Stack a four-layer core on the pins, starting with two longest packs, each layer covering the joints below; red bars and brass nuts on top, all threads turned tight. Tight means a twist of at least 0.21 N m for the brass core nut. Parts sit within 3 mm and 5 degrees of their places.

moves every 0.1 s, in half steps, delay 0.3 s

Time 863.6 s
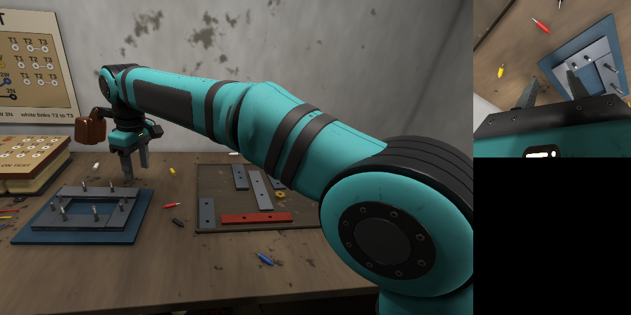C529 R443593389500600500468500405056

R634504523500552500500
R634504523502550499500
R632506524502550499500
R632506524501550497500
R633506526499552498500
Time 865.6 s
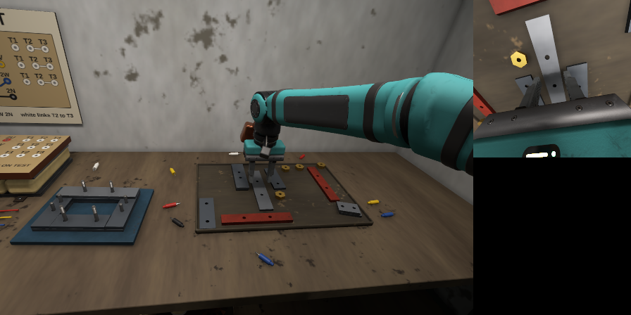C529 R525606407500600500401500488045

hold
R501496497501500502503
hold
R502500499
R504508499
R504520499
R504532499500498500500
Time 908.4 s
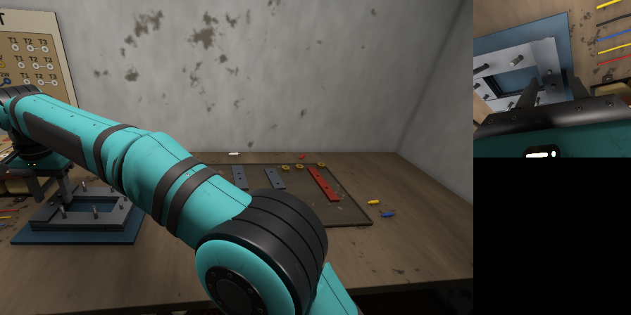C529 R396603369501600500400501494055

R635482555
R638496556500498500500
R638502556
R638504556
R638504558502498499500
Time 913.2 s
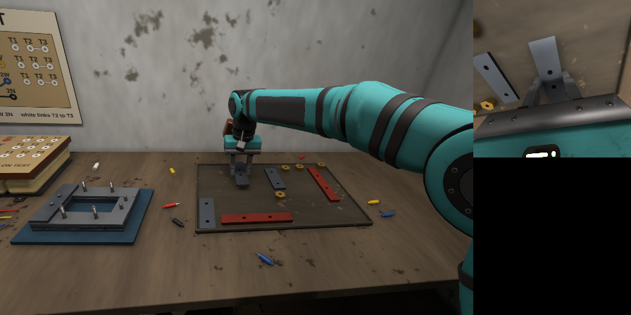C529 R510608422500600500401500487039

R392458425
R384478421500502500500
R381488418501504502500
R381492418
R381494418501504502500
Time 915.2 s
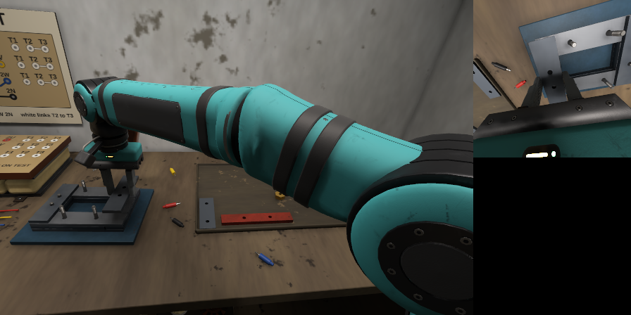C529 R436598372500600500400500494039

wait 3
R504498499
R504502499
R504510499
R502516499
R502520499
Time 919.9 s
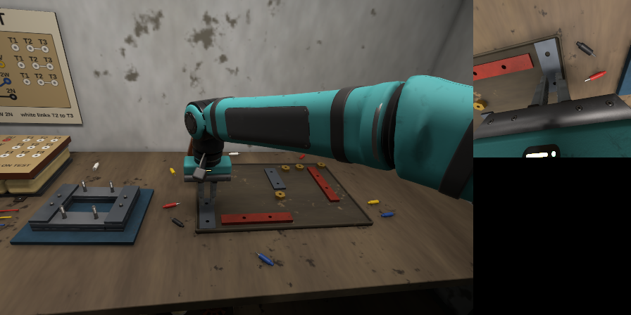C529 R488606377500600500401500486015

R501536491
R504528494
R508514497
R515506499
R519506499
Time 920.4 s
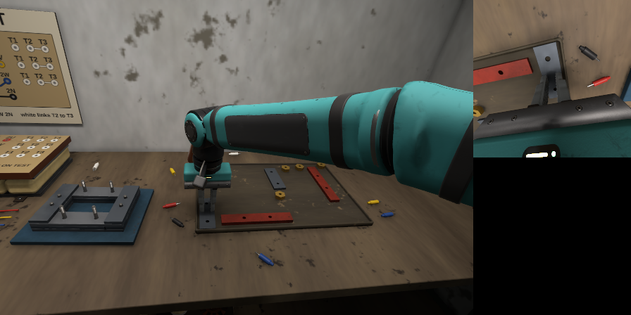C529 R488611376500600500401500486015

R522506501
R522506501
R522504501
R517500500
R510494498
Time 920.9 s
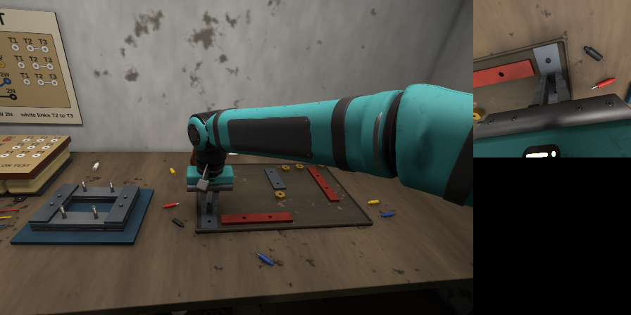C529 R490612376500600500401500486015

R504486499
R501478497500500500535
R499474498
R499478498
R499486498
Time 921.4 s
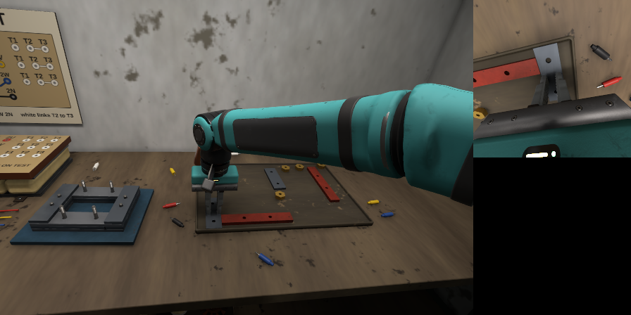C529 R492612376500600500401500486015

hold
R501494497
hold
hold
R501506497
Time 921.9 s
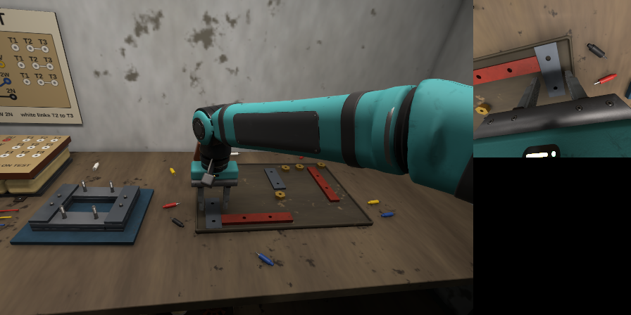C529 R492609376500600500401500487050

R501516497
R501524497
R501524497502502499500
R501518497
R501508497
hold
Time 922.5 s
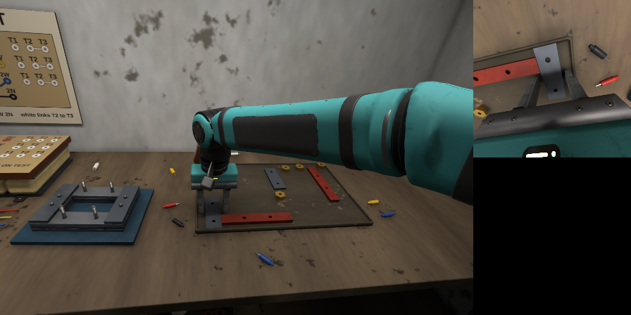C529 R492611376500600500401500487050

R502498499500500500460
R502498499500500500460
R501498497500500500460
R501498497500500500490
R501496497500500500490
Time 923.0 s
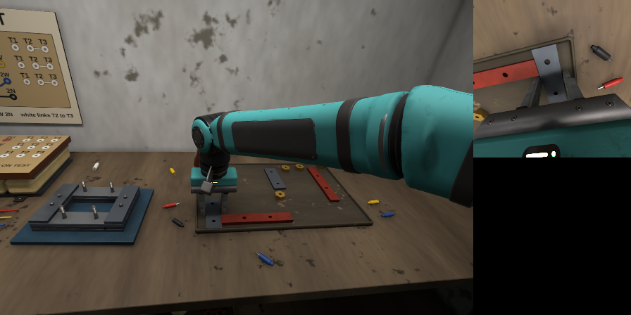C529 R492613376500600500401500487039

R501486497500500500490
R501472497
R499442498501498502500
R494414500501496502500
R475392503501486502500
R455388504501474502500
R434408505501462502500
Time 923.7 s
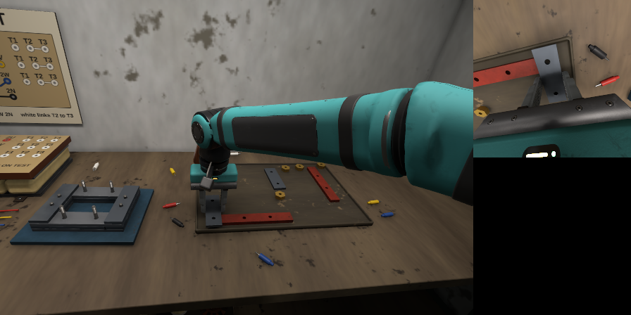C529 R492609376500600500401500487039

R421436505501454502500
R413464506501450502500
R409482508501450504500
R409490508501450504500
R408494506501450504500
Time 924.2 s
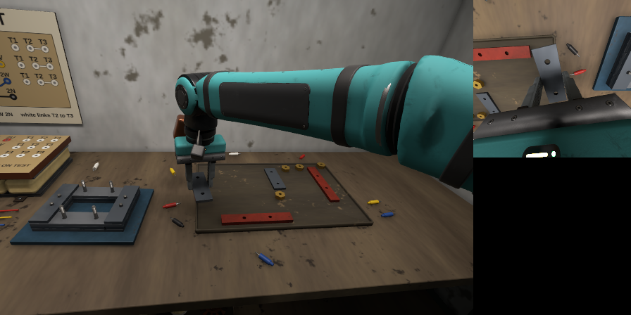C529 R481592377499600501406499467039

R411494507501450504500
R411496507501450504500
R411496507501448504500
R411496507501448504500
R410496505499448504500
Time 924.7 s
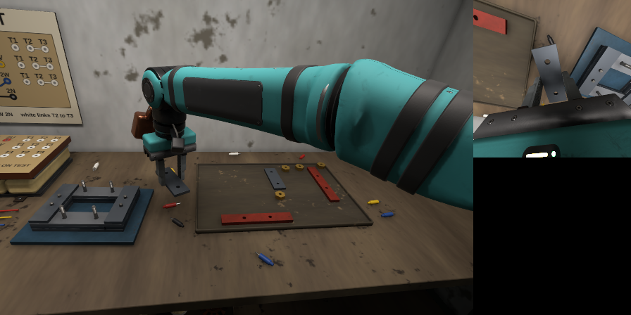C529 R463590379497600501422498437039

R410494505499450504500
R411496507499450503500
R408494506499450503500
R408496506499450503500
R410496505499450503500
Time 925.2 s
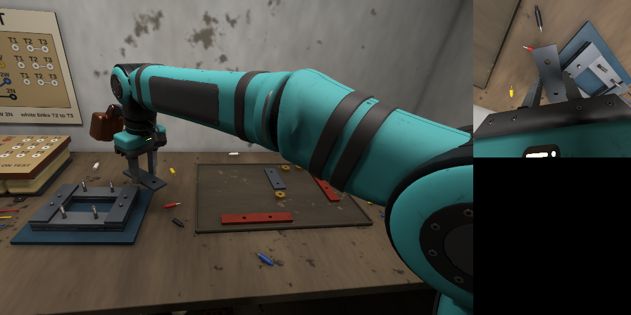C529 R446591381495600499449497414039

R413496506499450504500
R412496504499450504500
R415502506499452503500
R423510505499456503500
R444516503499466503500
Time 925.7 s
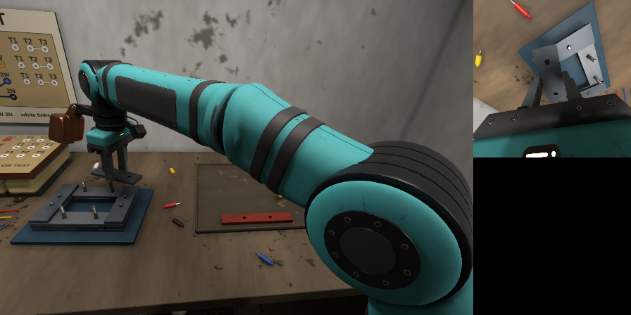C529 R428591382494600497480496402039

R466518500
R485510499498490501500
R495502498500496500500
hold
hold
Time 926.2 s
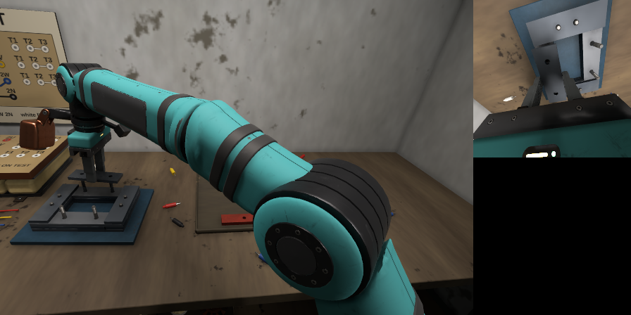C529 R416594383493600494505495400039

hold
hold
R502496499
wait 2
R504496499
R504498499
R504506499
R504516499
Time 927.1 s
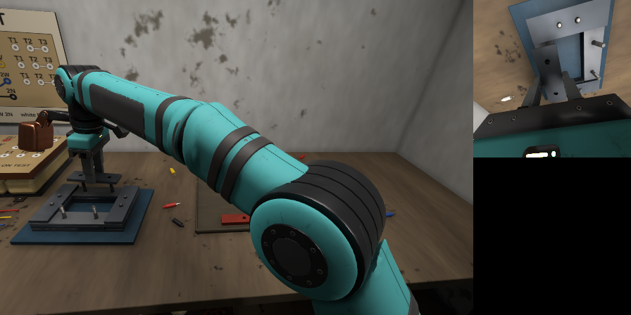C529 R415594383494600494506494400039

R504522499
R504524501
R504524501
R504526501
R504526499505500496500
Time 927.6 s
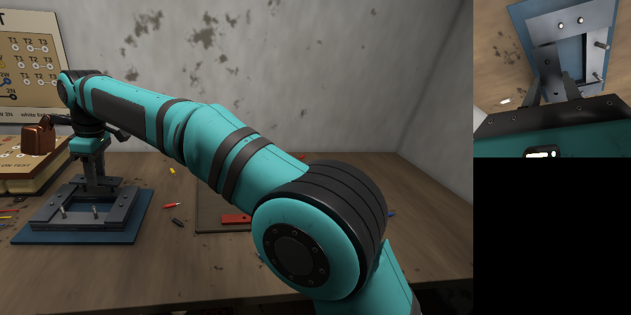C529 R415597383494600494506495400039

R504524499507500491500
R501520497510500488500
R501514496509500488500
hold
hold
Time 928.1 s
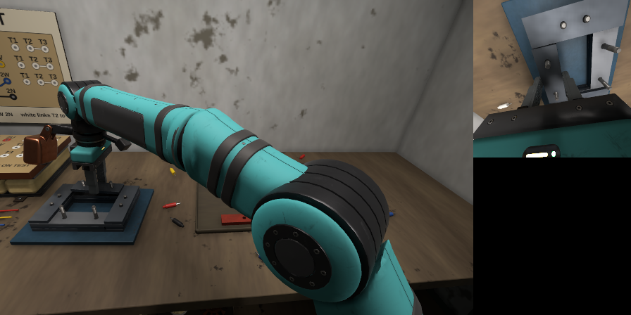C529 R415603383496600496506497400040

R501496497502500499500
hold
R501496497
hold
R501498497500500500516
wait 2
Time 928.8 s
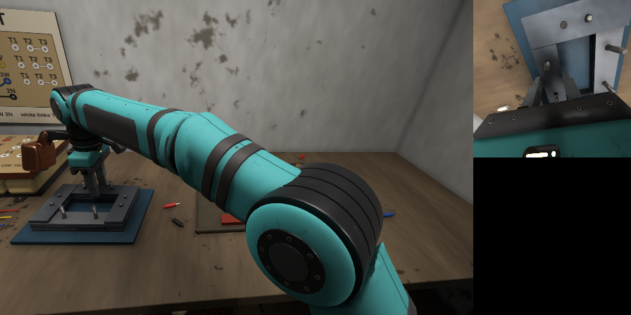C529 R415605383500600500506500400039

hold
R501490497
R501480497
R508458499500502500500
R523434504500508500500
R553426512500518500500
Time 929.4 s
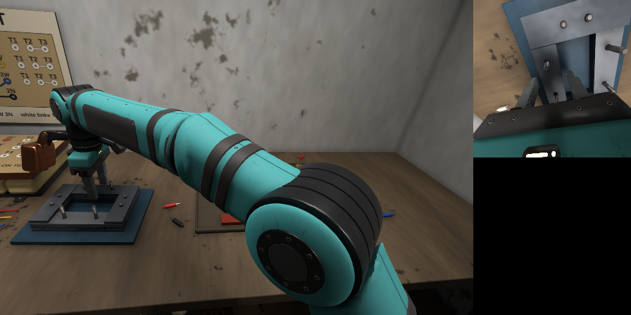C529 R415605383500600500506500400055

R590434525501530502500
R621456535500540500500
R640476540500546500500
R647494542500548500500
R648502544502548499500
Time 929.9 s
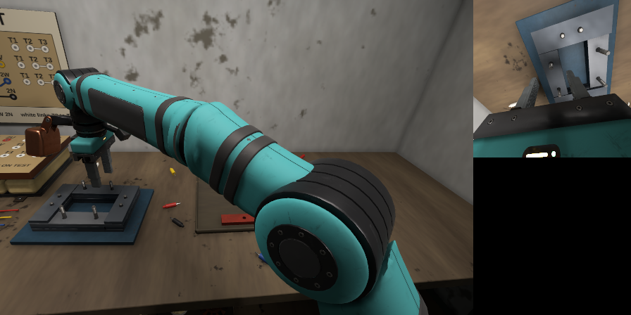C529 R421595385500600500499500400055

R650504543502548499500
R650504543502548499500
R650506543500548500500
R650506543500548500500
R650504543500550500500
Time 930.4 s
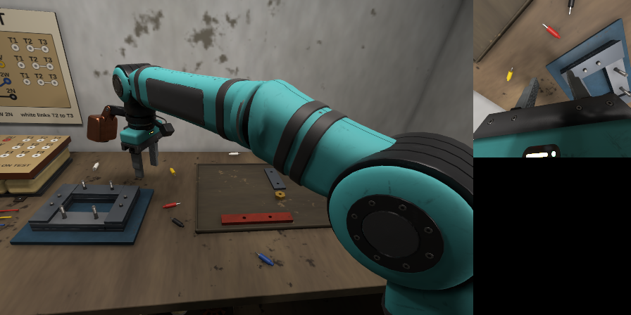C529 R448593394499600500467500405055

R650504543502550499500
R650504543502550499500
R648506544501548497500
R647506542499548498500
R648506544499548498500
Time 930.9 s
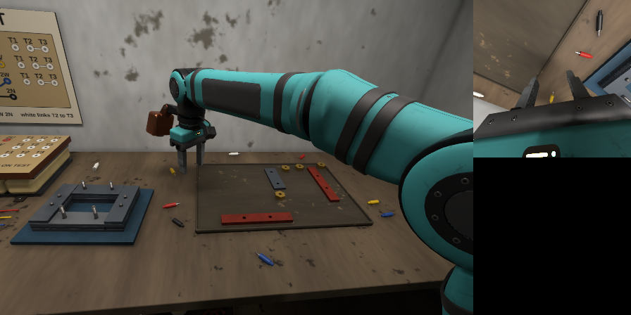C529 R477595403499600500438499421055

R650504543500548500500
R650504543502548499500
R650508543502548499500
R647510542502548499500
R638520539500546500500
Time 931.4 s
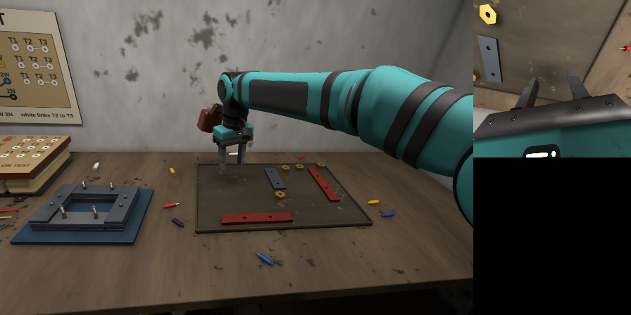C529 R506596412500600500416499446055

R619532535500540500500
R590540525499530498500
R556542514
R528530507501508497500
hold
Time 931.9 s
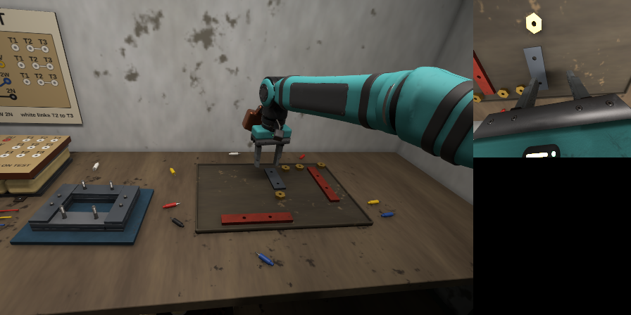C529 R533600420499600500403499475055

hold
hold
hold
hold
R501504497
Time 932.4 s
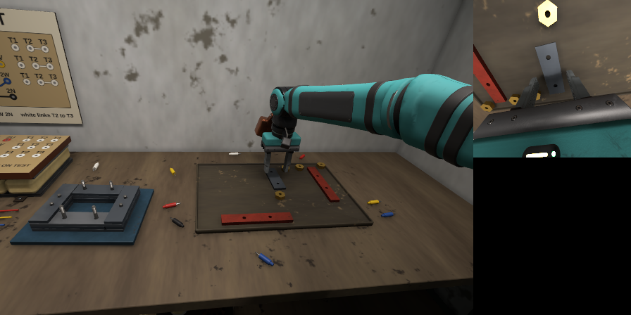C529 R540606422500600500402500482055

R501512497
R502528499
R502538499
R502538499
R503528497
R501514497
hold
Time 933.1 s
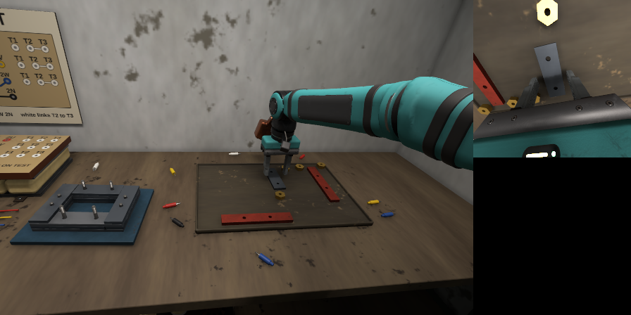C529 R540609423500600500402500482055

R502500499
R502498499500500500460
R502498499500500500460
R501496497501500502460
R501496497501500502490
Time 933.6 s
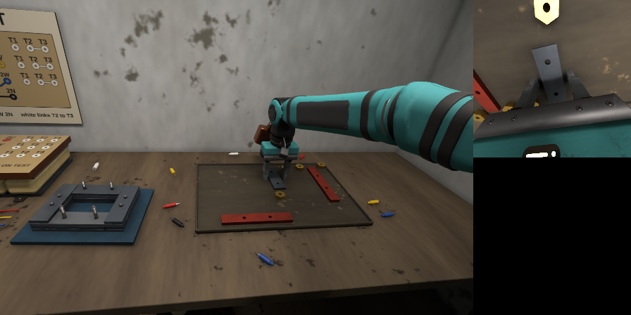C529 R540613423500600500402500482055

R501494497500500500490
R501486497500502500490
R501470497
R499438496500500500500
R491408493500496500500
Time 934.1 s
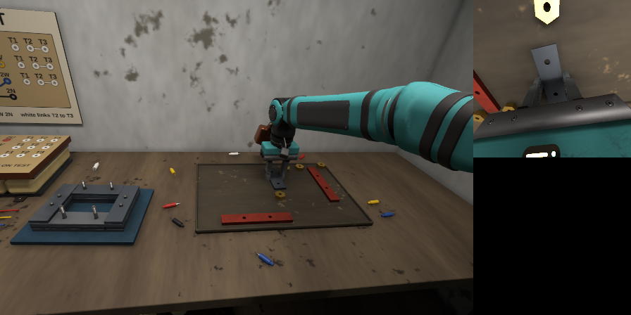C529 R540614423500600500402500482039

R470386481502488499500
R443384467502480499500
R412406451502470499500
R388436439502462499500
R373466431502456499500
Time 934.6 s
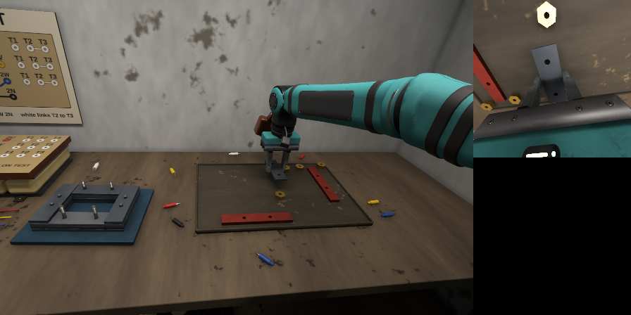C529 R539603422500600500402500481039

R365484428503454501500
R363492427503454501500
R363496427503454501500
R363496427503454501500
R363496427503454501500
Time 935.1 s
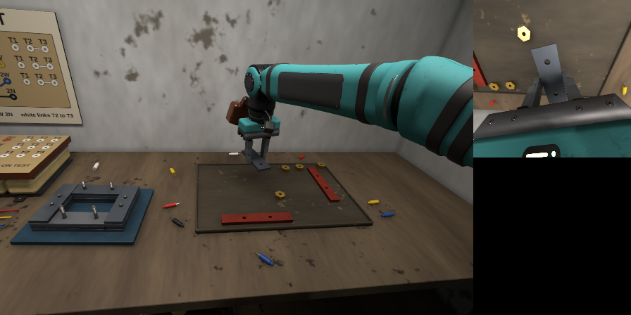C529 R518591411501600502409502458039

R363496427503454501500
R362496425503452501500
R362498425501452502500
R362498425501452502500
R362496425501454502500
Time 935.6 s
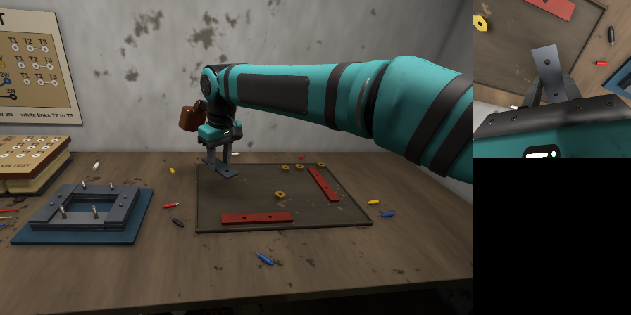C529 R491590397500600504427503432039

R361496427503454501500
R360496425503454503500
R360496425503454503500
R362496425501454504500
R362496425501454502500
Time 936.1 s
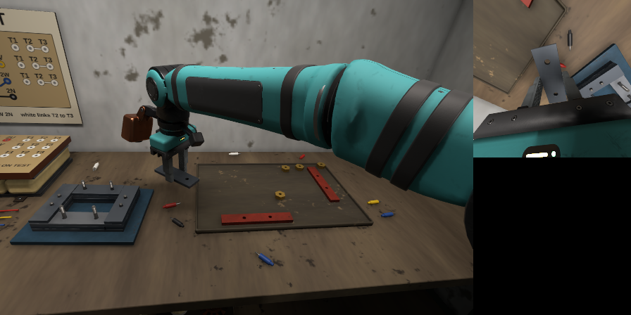C529 R464590383498600505452504412039

R363498427501452502500
R363498429501454502500
R375504433501458504500
R391510442501464504500
R425514457501474504500
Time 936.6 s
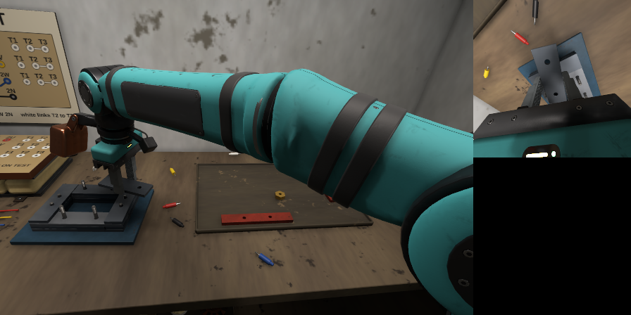C529 R437590369496600506481505402039

R454516474501484502500
R481512488
hold
R499500498
hold
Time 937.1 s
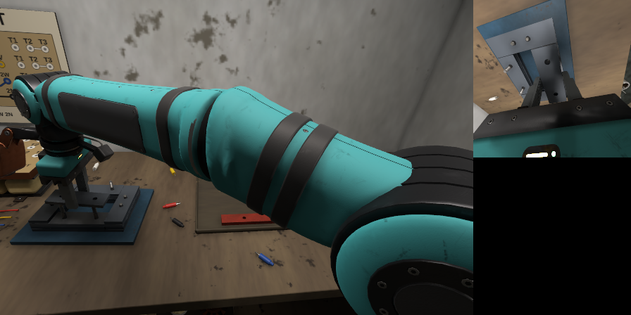C529 R417593358493600505504505400039

hold
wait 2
R501498497
R501502497
R501512497
R501520497
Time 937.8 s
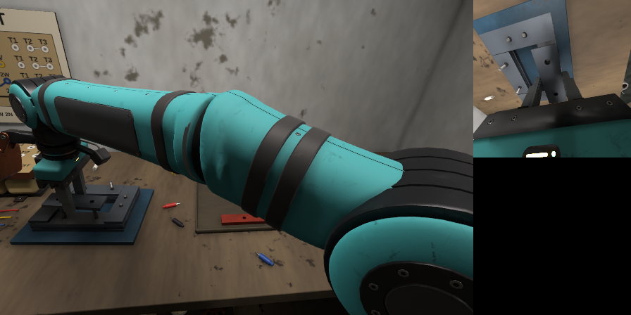C529 R416594358493600505505505400039

R503524497
R504524494
R504526494
R504526494
R504528494496500495500
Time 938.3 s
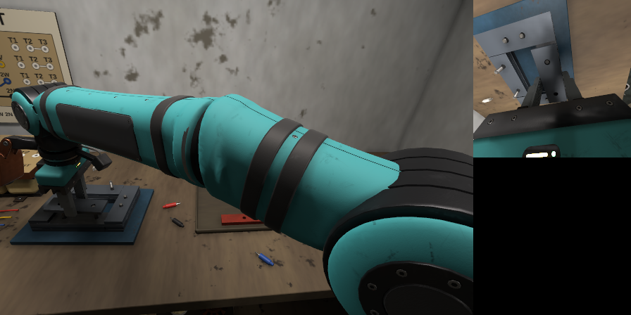C529 R416598358493600505505505400040

R502526495492500490500
R501520497491500486500
R501516497491500486500
R501508497
hold
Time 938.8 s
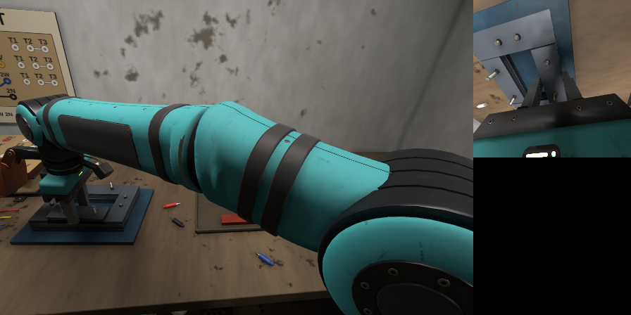C529 R416603358495600504506504400040

hold
hold
R501498497499500498516
hold
hold
hold
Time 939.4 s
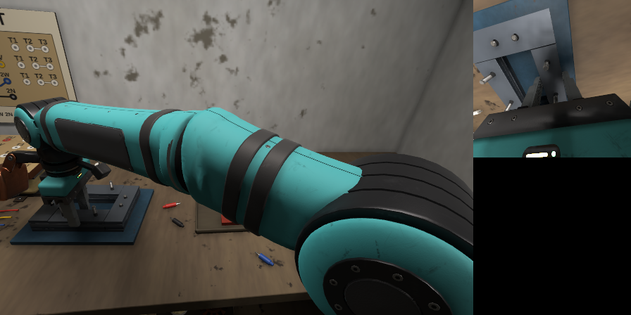C529 R416605358499600501506501400039

R501492497
R501480497
R508460499
R523434500
R553424506
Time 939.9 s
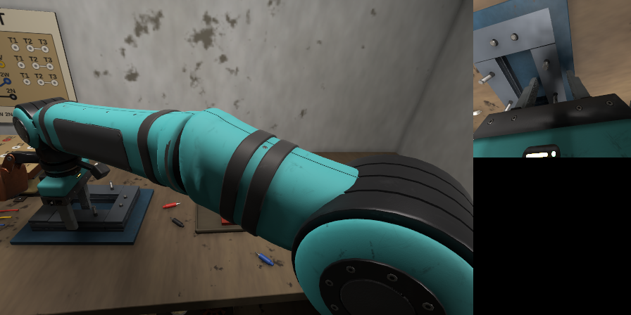C529 R416605358500600500506500400055

R591430509500498500500
R623452515
R643476518500496500500
R651492517
R654502518500496500500
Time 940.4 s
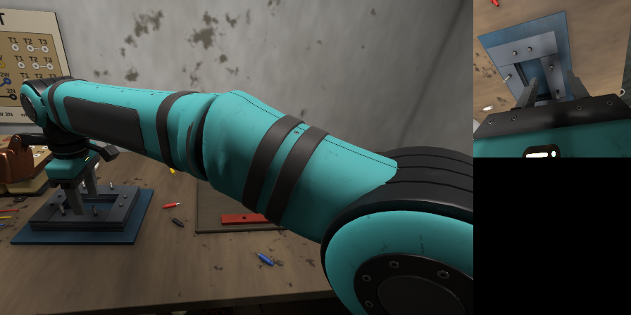C529 R425594359500600500506500400055

R654506518
R654506518500498500500
R654506518500498500479
R655506516
R655506516500496500500
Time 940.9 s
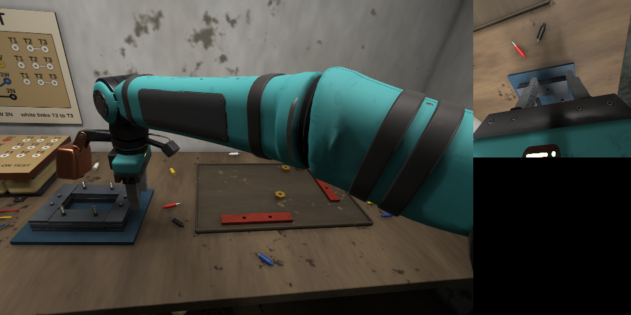C529 R453594363500600500508500400055

R653506517
R654506518
R654506518499498498500
R654508518501498497500
R654512518501496497500
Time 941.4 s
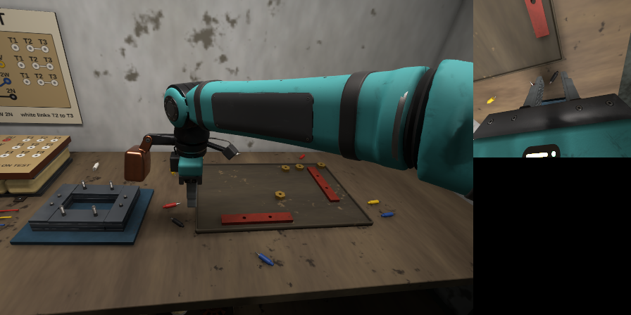C529 R483595367499600500510500401034

R644522516
R627536515
R597542509
R562540505
R532530501500500500500
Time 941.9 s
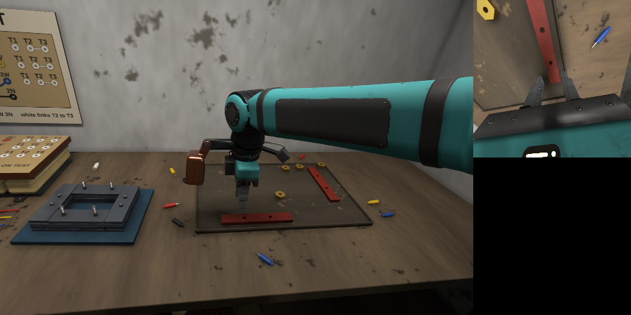C529 R512598371500600500512500401034

hold
hold
hold
hold
hold
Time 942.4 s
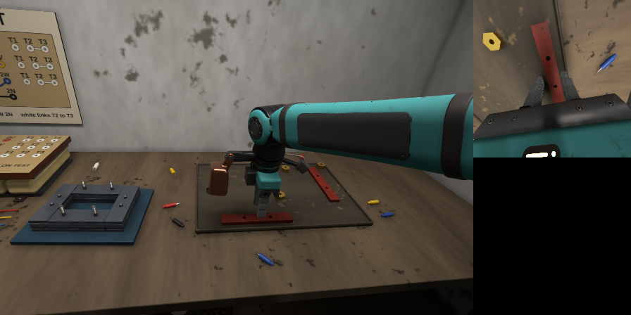C529 R522605373500600500512500401034

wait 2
R499504498
R497512499
R497526499
R497536499
R499536498
R499528498
hold
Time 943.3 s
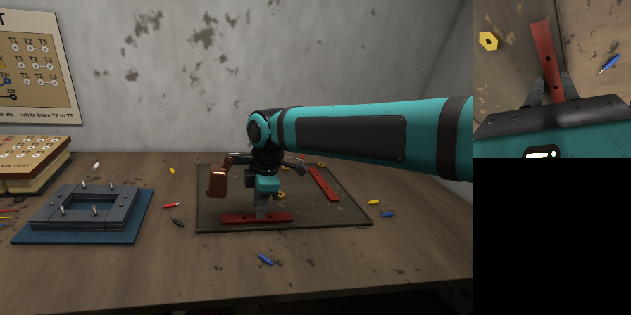C529 R522608373500600500512500401034

hold
R501500497
R501498497500500500465
hold
hold
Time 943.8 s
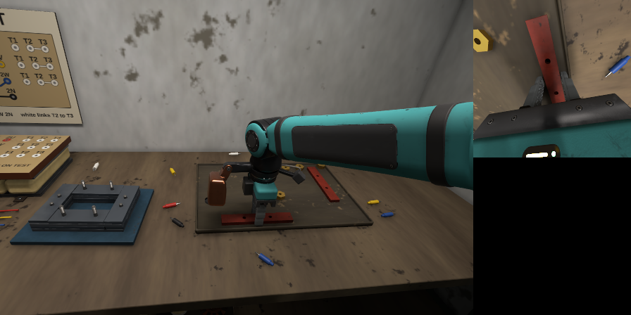C529 R521612373500600500512500401034

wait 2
R501488497
R501474497
R499446498
R494416500
R473392501
R446386505
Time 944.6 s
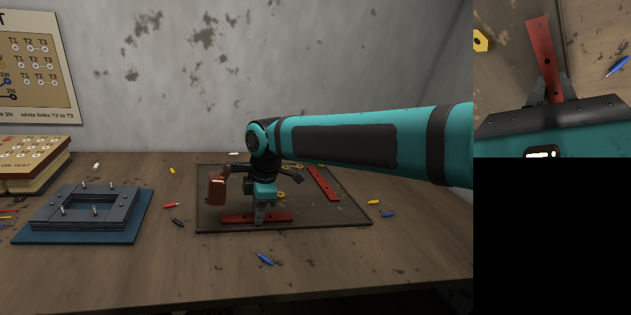C529 R521612373500600500512500401030

R413404506
R386430510499502503500
R368460512
R360478513497504503500
R355490512
